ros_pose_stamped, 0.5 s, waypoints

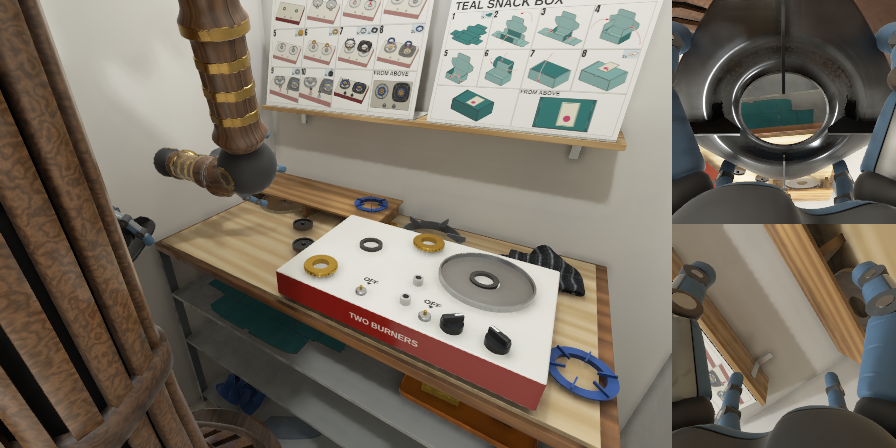R 649 -106 1005, 66 -70 -28, 65 72 -25, 195, tips 0 -110 179, 110 0 179, 0 110 179, -110 0 179. L 219 167 944, 14 -10 -98, -17 98 -13, 195, tips 0 126 167, 127 0 167, 0 -127 167, -127 0 167. Base. Camera -374 -473 1362, 88 11 -47, 12 -99 -1
right_pose: {position: {x: 0.6492, y: -0.1064, z: 1.0046}, orientation: {x: 0.215, y: 0.769, z: -0.310, w: 0.516}}
right_gripper: {position: 0.1954}
right_thumb: {thumb_x: 0.0000, thumb_y: -0.1100, thumb_z: 0.1790}
right_index: {index_x: 0.1098, index_y: -0.0001, index_z: 0.1789}
right_middle: {middle_x: 0.0002, middle_y: 0.1098, middle_z: 0.1790}
right_ring: {ring_x: -0.1096, ring_y: 0.0000, ring_z: 0.1789}
left_pose: {position: {x: 0.2191, y: 0.1665, z: 0.9442}, orientation: {x: -0.089, y: 0.992, z: -0.057, w: 0.066}}
left_gripper: {position: 0.1954}
left_thumb: {thumb_x: 0.0000, thumb_y: 0.1264, thumb_z: 0.1672}
left_index: {index_x: 0.1266, index_y: 0.0004, index_z: 0.1674}
left_middle: {middle_x: 0.0002, middle_y: -0.1268, middle_z: 0.1675}
left_ring: {ring_x: -0.1268, ring_y: 0.0002, ring_z: 0.1675}
base: {forward: 0.0000, left: 0.0000, turn_left: 0.000}

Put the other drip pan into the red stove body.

right_pose: {position: {x: 0.6259, y: -0.1163, z: 0.9824}, orientation: {x: 0.453, y: 0.766, z: -0.240, w: 0.389}}
right_thumb: {thumb_x: 0.0000, thumb_y: -0.1096, thumb_z: 0.1790}
right_index: {index_x: 0.1097, index_y: -0.0001, index_z: 0.1790}
right_middle: {middle_x: 0.0002, middle_y: 0.1097, middle_z: 0.1791}
right_ring: {ring_x: -0.1096, ring_y: 0.0000, ring_z: 0.1790}
left_pose: {position: {x: 0.2193, y: 0.1665, z: 0.9452}, orientation: {x: -0.089, y: 0.992, z: -0.058, w: 0.066}}
left_thumb: {thumb_x: -0.0060, thumb_y: 0.0844, thumb_z: 0.1782}
left_index: {index_x: 0.0596, index_y: 0.0003, index_z: 0.1804}
left_middle: {middle_x: 0.0010, middle_y: -0.0608, middle_z: 0.1795}
left_ring: {ring_x: -0.0643, ring_y: -0.0008, ring_z: 0.1795}
base: {forward: 0.0001, left: 0.0000, turn_left: 0.000}
